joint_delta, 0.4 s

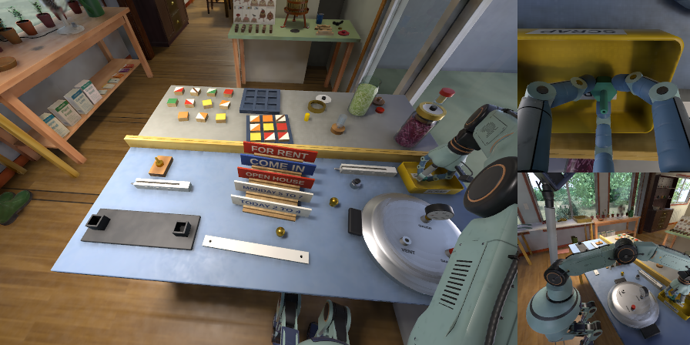R joints 23 51 47 5 72 -98, 600 -260 30, 0 0 -100, 28 96 0, 22, tips 0 -19 146, 16 9 146, -17 9 146. Torso joints 144. Base. Head 15 54. Camera 54 229 604, 57 15 -81, 26 -97 0

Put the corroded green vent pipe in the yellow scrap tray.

R502488488500524494508t500496500i503502500m497502500 B500500500
